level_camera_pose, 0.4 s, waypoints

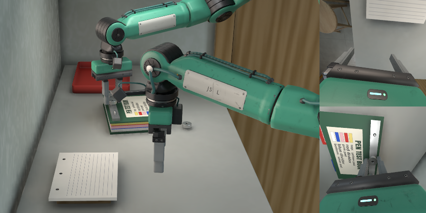R -126 604 1476, 1 100 1, -91 1 -42, 27. L 15 547 1031, 0 100 0, 4 0 100, 110. Base. Camera 668, 1 39 92, 100 -3 0
R468651619501600501409501458027 L504637508500600500504500600110 B500500500

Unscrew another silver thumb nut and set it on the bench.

R468651619500600501484501401023
